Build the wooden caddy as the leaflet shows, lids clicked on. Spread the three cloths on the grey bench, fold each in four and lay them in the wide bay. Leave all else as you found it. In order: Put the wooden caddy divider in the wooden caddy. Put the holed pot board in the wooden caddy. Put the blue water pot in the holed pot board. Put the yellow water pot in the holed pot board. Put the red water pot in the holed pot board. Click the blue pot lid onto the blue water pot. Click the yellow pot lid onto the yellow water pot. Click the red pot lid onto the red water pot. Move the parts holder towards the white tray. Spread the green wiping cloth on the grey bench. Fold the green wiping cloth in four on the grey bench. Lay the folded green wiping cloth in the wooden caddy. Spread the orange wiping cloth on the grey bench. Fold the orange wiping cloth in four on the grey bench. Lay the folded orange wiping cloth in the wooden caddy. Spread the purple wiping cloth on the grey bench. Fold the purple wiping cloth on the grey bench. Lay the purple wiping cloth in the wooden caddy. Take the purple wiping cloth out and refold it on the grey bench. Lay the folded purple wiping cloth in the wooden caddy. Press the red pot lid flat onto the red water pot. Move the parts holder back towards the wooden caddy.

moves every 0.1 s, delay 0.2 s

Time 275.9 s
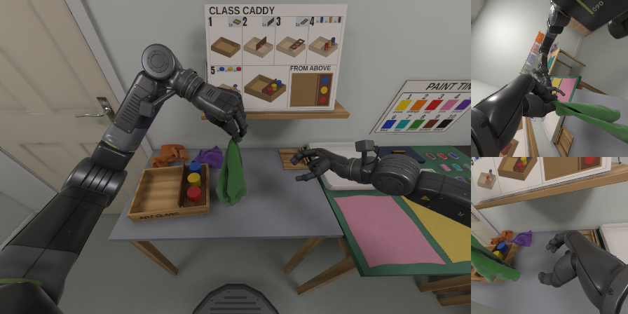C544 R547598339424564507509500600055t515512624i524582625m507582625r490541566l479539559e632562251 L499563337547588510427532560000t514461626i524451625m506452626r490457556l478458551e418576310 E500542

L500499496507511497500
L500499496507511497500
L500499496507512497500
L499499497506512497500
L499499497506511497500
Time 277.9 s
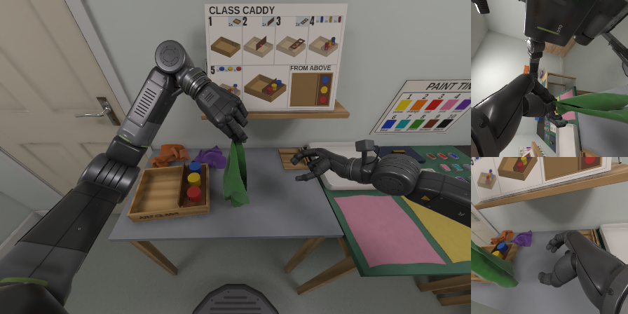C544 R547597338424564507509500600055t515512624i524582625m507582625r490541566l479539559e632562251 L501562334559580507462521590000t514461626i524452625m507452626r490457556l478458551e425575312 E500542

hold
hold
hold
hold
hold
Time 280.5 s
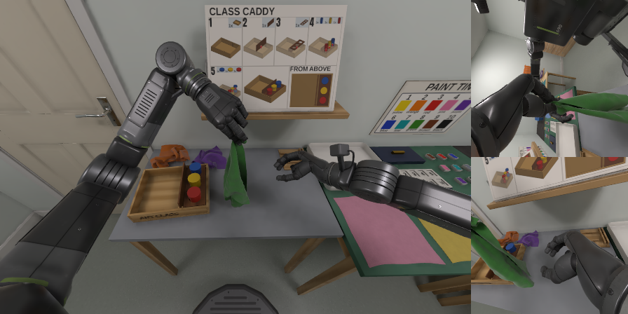C544 R532596334424564510513500599030t515526624i524570625m506570625r490540566l479539559e629568259 L501563334559580507462521590000t514461626i524452625m507452626r490457556l478458551e425575312 E500542

R482497498500502500500
R482498498
R482498498
R482498498500501500500
R482497499501502500500
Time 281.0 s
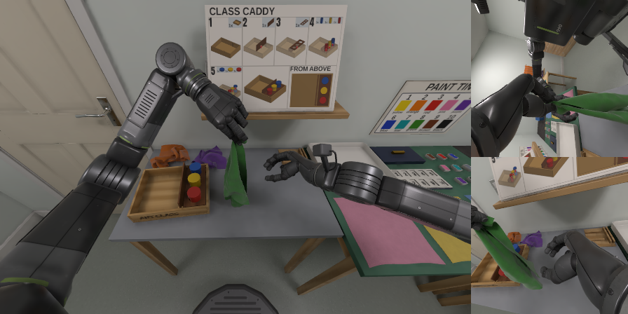C544 R523595334424564512515500599030t515524624i524569625m506569625r490540566l479539559e625573266 L501563334560580506463521590000t514461626i524452625m507452626r490457556l478458551e425576312 E500542

R482498500
R483499500500501500500
R482499501
R482499501
R482499502e486504518
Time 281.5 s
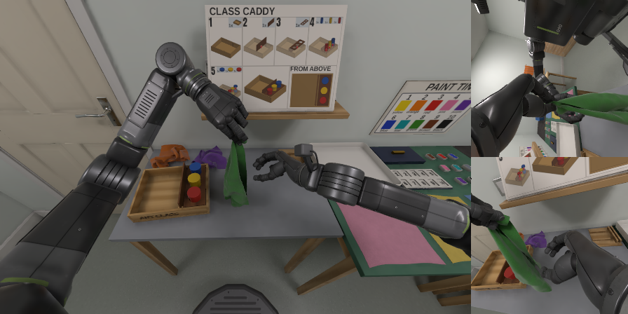C544 R514595334424564514518500598030t515524624i524569625m506569625r490540566l479539559e620578275 L501563334560580506463521590000t514461626i524452625m507452626r490457556l478458551e426575312 E500542

R483499503e488503516
R485499506
R487499509
R491499508
R494499506
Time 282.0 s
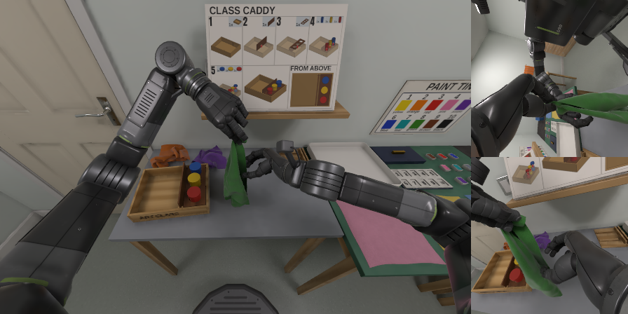C544 R507594336424564514518500598030t515524624i524569625m506569625r490540566l479539559e613581283 L501563334560580506463521590000t514461626i524452625m507452626r490457556l478458551e426575312 E500542

R497499503
hold
hold
hold
hold
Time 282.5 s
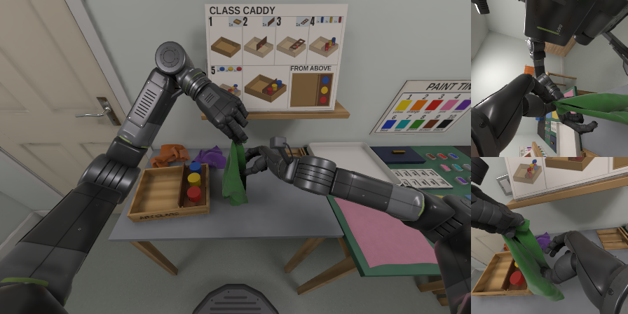C544 R504594339424564514518500598030t515524624i524569625m506569625r490540566l479539559e610582286 L501563334560580506463521590000t514461626i524452625m507452626r490457556l478458551e426575312 E500542

hold
hold
hold
hold
hold
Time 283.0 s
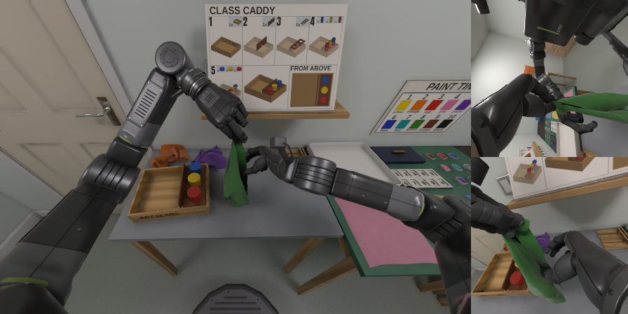C544 R504594339424564514518500598030t515524624i524569625m506569625r490540566l479539559e610582286 L501563334560580506463521590000t514461626i524452625m507452626r490457556l478458551e426575312 E500542

R500503500
R500507501
R500512501
R501515501
R501516501
R501517501500501499500
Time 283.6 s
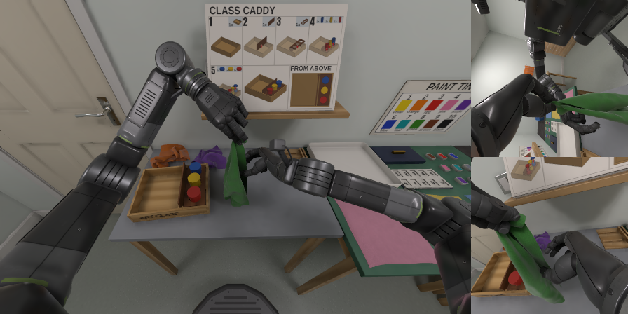C544 R504597340424564514518500598030t515524624i524569625m506569625r490540566l479539559e610583285 L501563334560580506463521590000t514461626i524452625m507452626r490457556l478458551e426575312 E500542

R501517500
R500517500
R500517500
R500517500
R501517500
